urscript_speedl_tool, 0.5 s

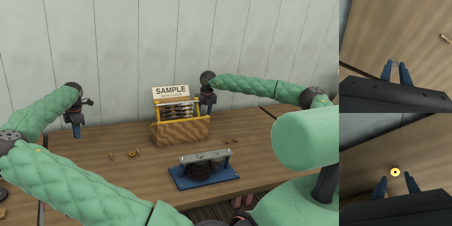R 229 714 1355, 0 100 0, 97 0 24, 47. L -379 692 1061, -1 100 1, 60 1 -80, 21. Base. Camera 768, 3 47 88, 100 -6 0

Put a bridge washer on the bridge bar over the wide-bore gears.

speedl(in_tool([0.001, -0.001, 0.001, 0.00, 0.00, 0.00]), a=5) # right
rq_move(146) # right
speedl(in_tool([0.120, 0.186, -0.054, -0.01, 0.00, 0.14]), a=5) # left
rq_move(255) # left
set_base([0.000, 0.000, 0.000])
